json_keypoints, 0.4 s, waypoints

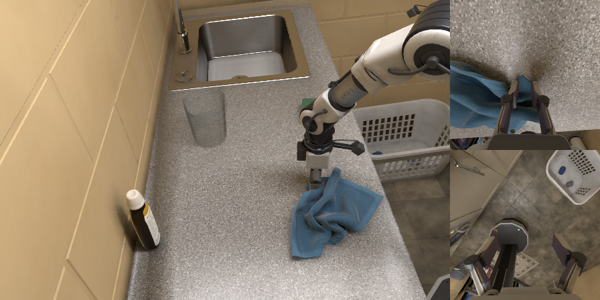R 563 -252 98, 0 0 -100, 0 -100 0, 96. L 586 324 18, 1 1 -100, 59 -81 0, 23. Camera 215 907 803, 56 -46 -69, -71 -69 -11
{"right": {"points": [562.9, -252.1, 217.9, 562.7, -194.1, 97.9, 562.4, -310.1, 98.0]}, "left": {"points": [585.1, 322.7, 138.3, 598.6, 306.1, 18.3, 573.2, 340.9, 18.4]}}

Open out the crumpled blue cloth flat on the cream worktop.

{"right": {"points": [562.9, -252.1, 217.9, 562.9, -194.2, 97.9, 562.7, -310.2, 97.9]}, "left": {"points": [551.9, 251.8, 136.2, 557.9, 227.4, 16.9, 529.2, 259.5, 16.7]}}
